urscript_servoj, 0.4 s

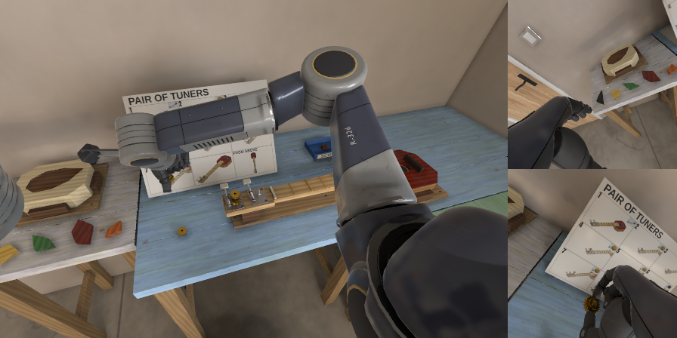R joints 21 106 -100 90 68 -82 96, 557 -86 947, 1 0 -100, 92 -40 1, 12, tips 17 28 106, 18 66 107, 6 45 63, -10 43 56, -22 42 51. L joints -17 110 71 105 -77 -102 -86, 424 389 1067, 0 0 -100, -100 0 0, 96, tips 15 12 123, 21 -106 124, 4 -106 125, -13 -107 122, -28 -104 102. Torso joints 505. Base. Camera 104 -44 1372, 62 -39 -69, -53 -85 0
servoj([0.3682, 1.8473, -1.7477, 1.5730, 1.1885, -1.4305, 1.6795]) # right
rq_move(223) # right
set_thumb([0.017, 0.028, 0.106]) # right
set_index([0.018, 0.066, 0.107]) # right
set_middle([0.006, 0.045, 0.063]) # right
set_ring([-0.010, 0.043, 0.056]) # right
set_little([-0.022, 0.042, 0.051]) # right
servoj([-0.2883, 1.9186, 1.2432, 1.8300, -1.3386, -1.7796, -1.5037]) # left
rq_move(0) # left
set_thumb([0.015, 0.012, 0.123]) # left
set_index([0.021, -0.106, 0.124]) # left
set_middle([0.004, -0.106, 0.125]) # left
set_ring([-0.013, -0.107, 0.122]) # left
set_little([-0.028, -0.104, 0.102]) # left
set_torso([0.505])
set_base([0.000, 0.000, 0.0000])

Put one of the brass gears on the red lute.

servoj([0.7205, 1.7900, -1.6254, 1.8621, 1.1150, -1.4308, 1.5756]) # right
rq_move(255) # right
set_thumb([0.018, 0.035, 0.104]) # right
set_index([0.019, 0.059, 0.105]) # right
set_little([-0.021, 0.041, 0.051]) # right
servoj([-0.2895, 1.9171, 1.2439, 1.8313, -1.3372, -1.7778, -1.5041]) # left
